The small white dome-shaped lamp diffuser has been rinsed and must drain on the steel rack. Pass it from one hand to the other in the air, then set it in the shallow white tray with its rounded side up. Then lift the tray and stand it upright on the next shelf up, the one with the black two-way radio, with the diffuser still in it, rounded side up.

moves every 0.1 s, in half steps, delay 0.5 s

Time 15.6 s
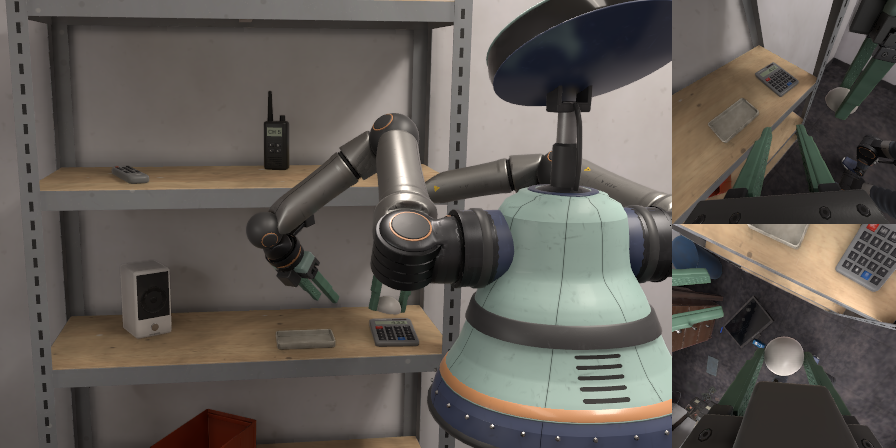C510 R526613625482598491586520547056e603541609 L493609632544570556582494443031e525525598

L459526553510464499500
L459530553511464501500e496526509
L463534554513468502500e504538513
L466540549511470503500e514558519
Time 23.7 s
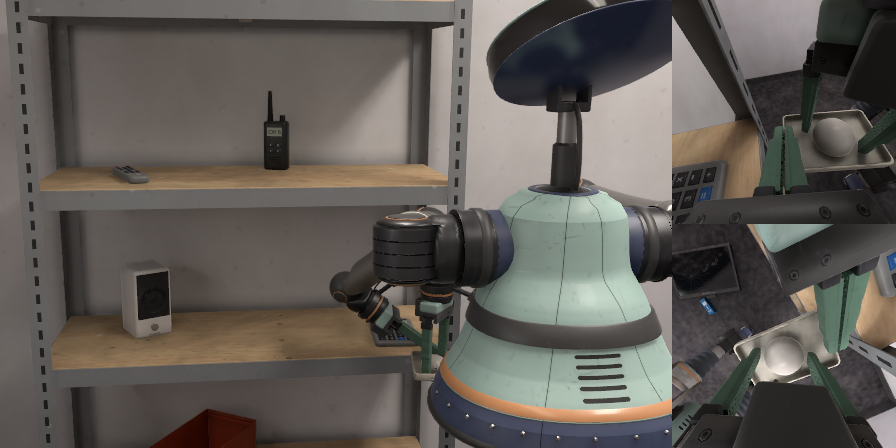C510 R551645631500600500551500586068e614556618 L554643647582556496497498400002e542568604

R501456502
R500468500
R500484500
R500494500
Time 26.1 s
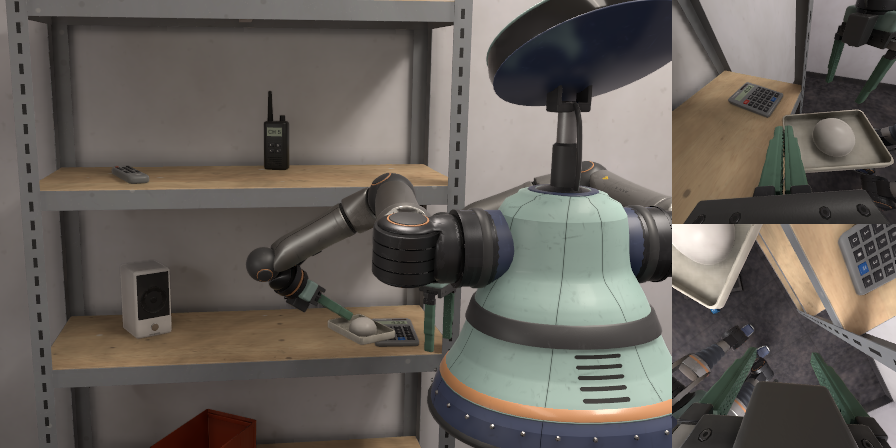C510 R552632630500600500551500586080e618547618 L505620644569556546557498418002e524550606

R504498499 L460406476500472500500e510420454
R505498496 L460406476498472501500e515432456
R505498496 L460404476498474499500
R506498498 L461402480500476500500
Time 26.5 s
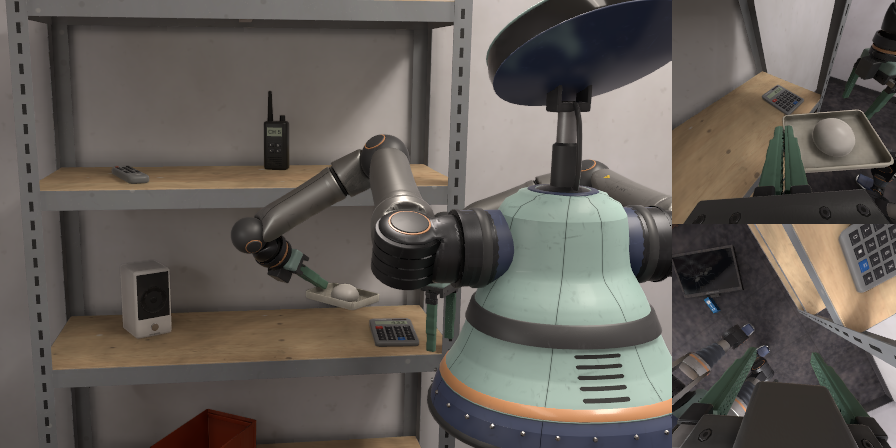C510 R553631630500600500551500586080e619547618 L492601639553556563577498436002e521532601

R506498498 L460402484502478499500
R508496498 L458402491502480499500
R507496496 L455402502500478500500
R507496496 L457406518500478500500
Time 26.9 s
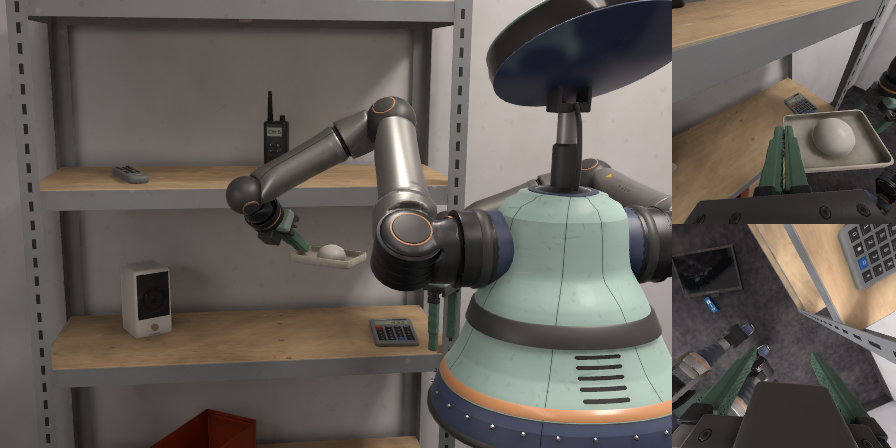C510 R554631629500600500551500586080e620546619 L482580634537557574590498456002e524515592

R509498495 L457420539500478500500
R509498495 L456436558500476500500
R508496498 L458454579502474499500e497510511
R508496498 L460468593502474501500e495518518
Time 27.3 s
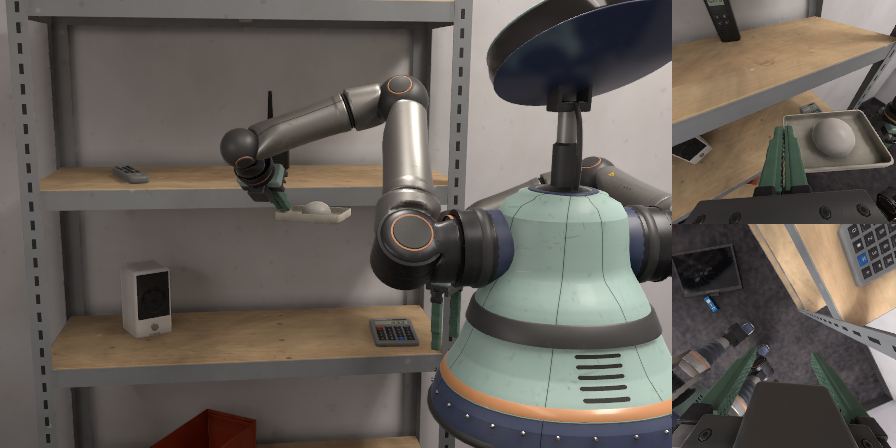C510 R556630629500600500551500586080e622545619 L473559630524556579596498472002e528507585

R509496495 L464484600502474501500
R509496495 L466496601502476499500
R511496495 L469508596502478499500
R511496495 L474520584502480501500
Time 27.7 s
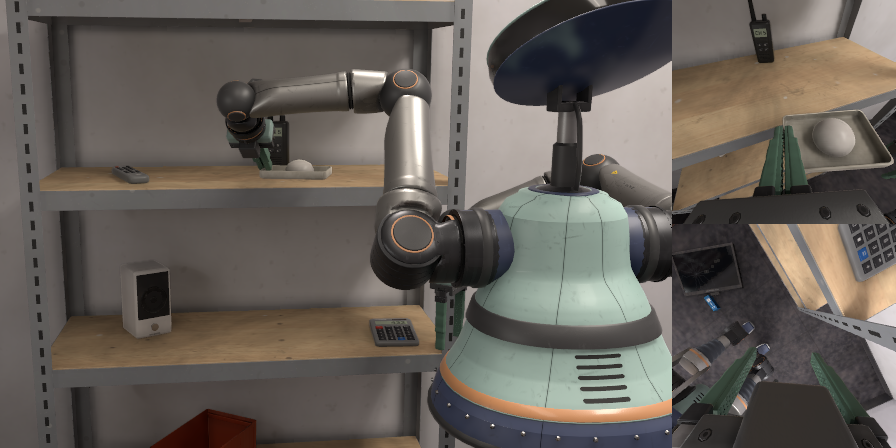C510 R558630628500600500551500586080e623544619 L464541638511557581599498489002e528506583

R511496495 L482534561502486501500
R511494495 L488544539500492500500
R512494497 L493546519500496500500
R508496498 L497540505500498500500
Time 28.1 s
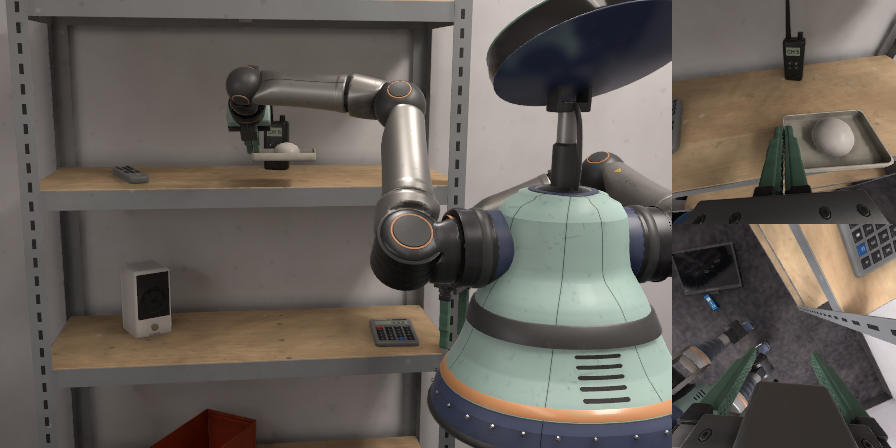C510 R560629627500600500551500586080e625543619 L456536659495557582600498507002e526511588

R506498498 L502530499
R503500497 L502522499
L500514500
hold
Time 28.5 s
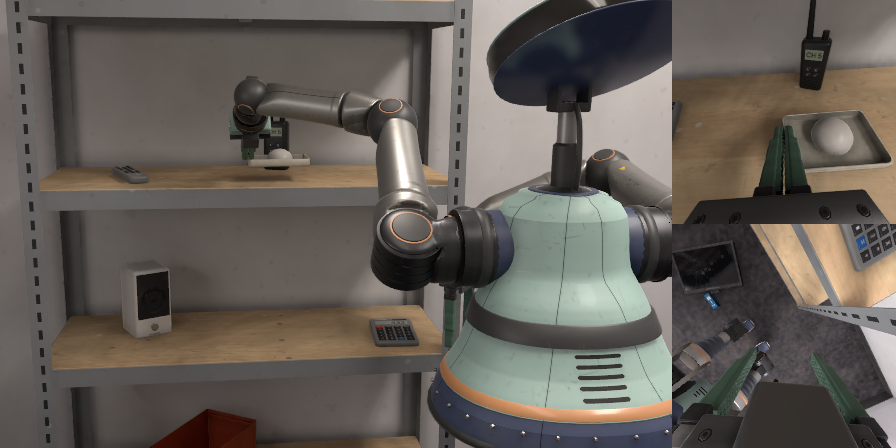C510 R562628626500600500551500586080e628542620 L452543673487557581598498518002e524519594

hold
R500500500 L500506500
L500508500
hold
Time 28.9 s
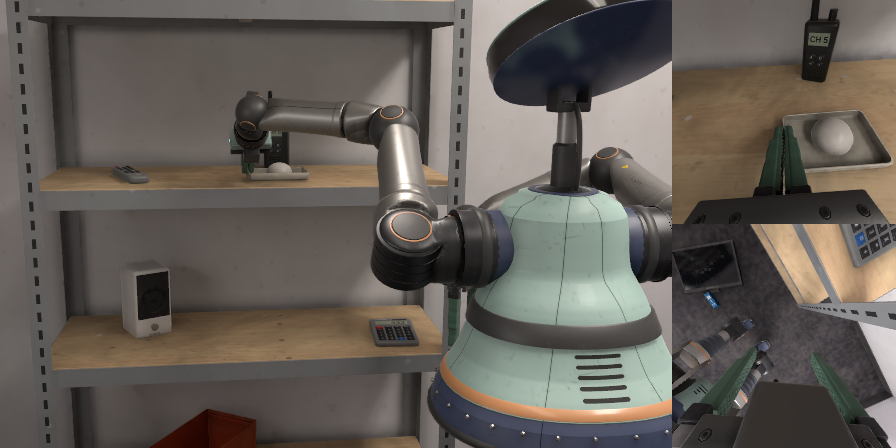C510 R563627625500600500551500586080e629541620 L451550674486556581598498519002e525521596

hold
L500506500499500498514
L500502500
hold
L500496500
L501486496
L500476494
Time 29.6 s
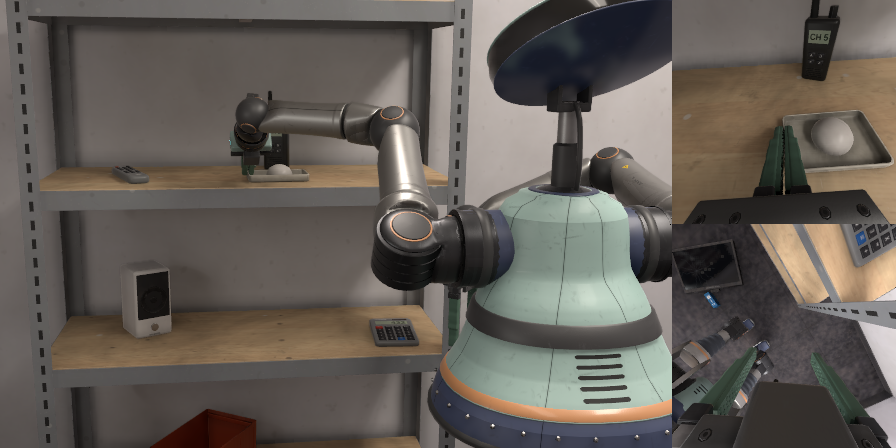C510 R564627625500600500551500586080e629541620 L451550674486556581598498519002e525521596

L502464487
L502452479500500500540
L505436467500500500540e506466476
L507430459500500500540
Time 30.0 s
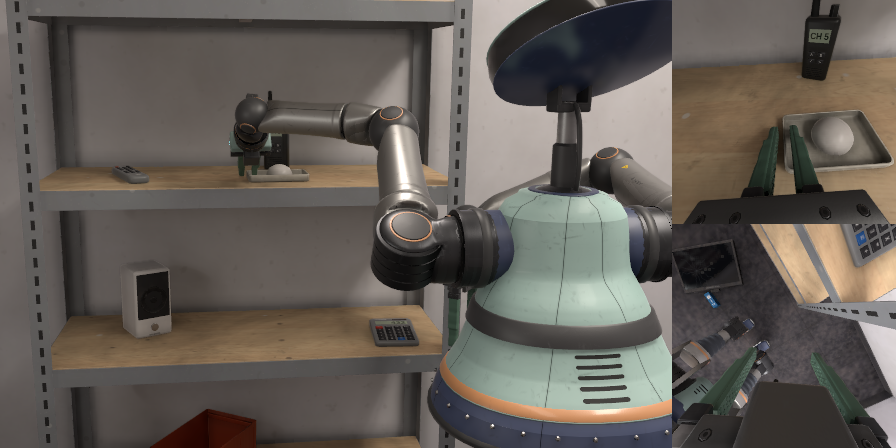C510 R564627625500600500551500586080e629541620 L451550674486557581598497519016e525521596

L509436458500500500540
L506446463500500500540
L504464472500500500532
L503478480
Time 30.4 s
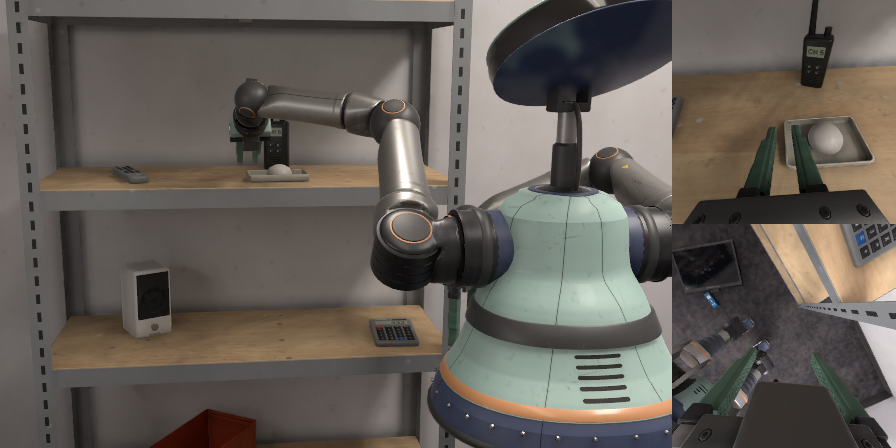C510 R564627625500600500551500586080e629541620 L452541670486557581598497519025e525518594

L502488491
hold
hold
hold
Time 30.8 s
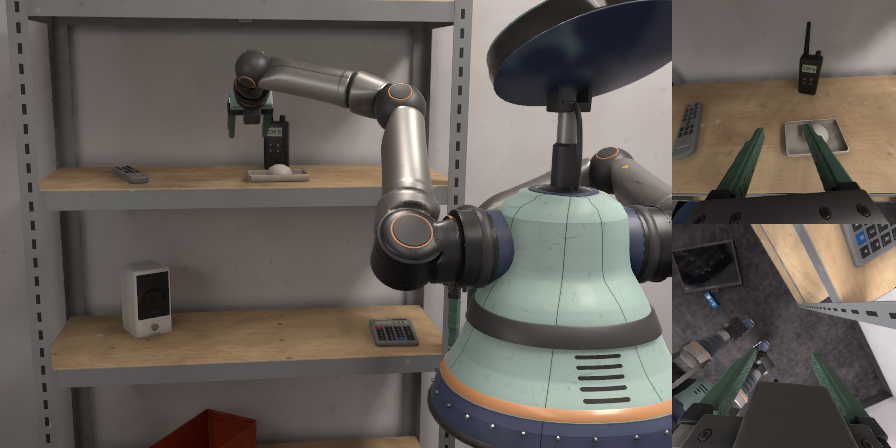C510 R564627625500600500551500586080e629541620 L453528661486556581598498519061e527511588

hold
hold
hold
hold
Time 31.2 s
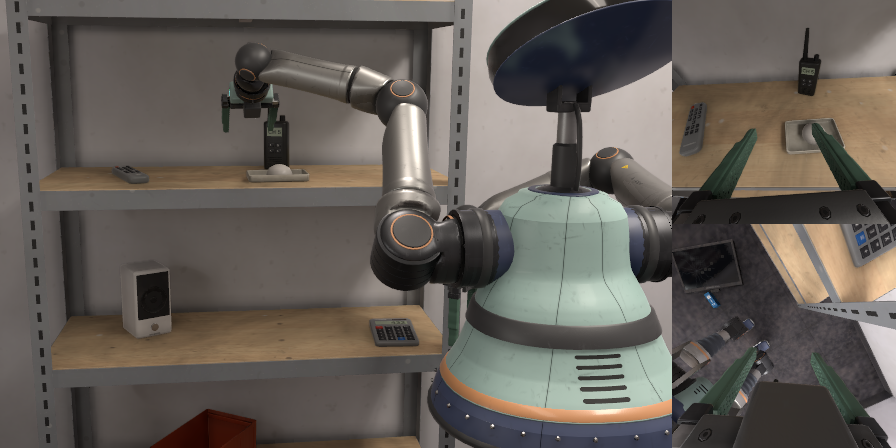C510 R564627625500600500551500586080e629541620 L454526659486556581598498519080e527510587

hold
hold
hold
hold
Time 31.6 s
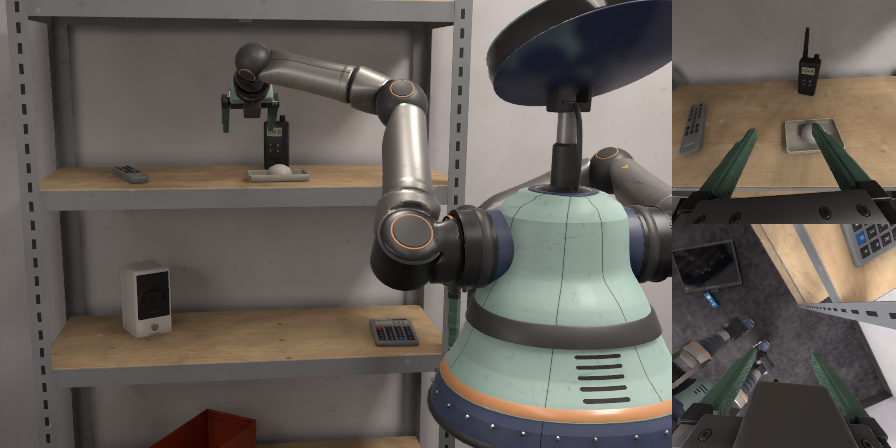C510 R564627625500600500551500586080e629541620 L454526659486556581598498519080e527510587

hold
hold
hold
hold
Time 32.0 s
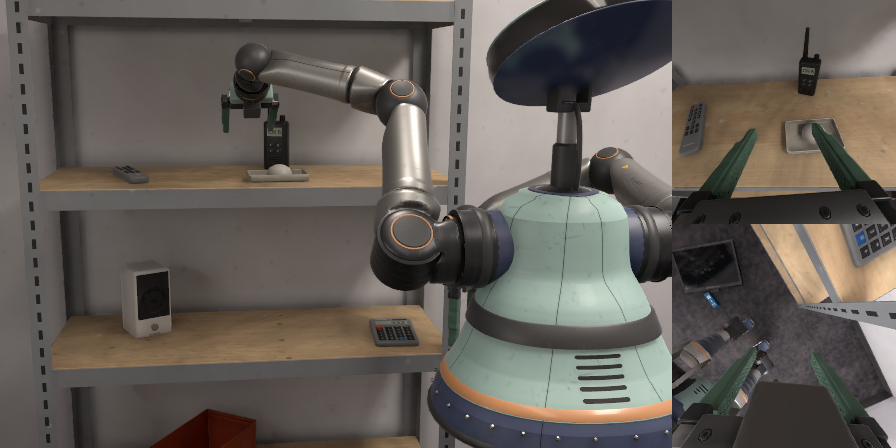C510 R564627625500600500551500586080e629541620 L454526659486556581598498519080e527510587

done
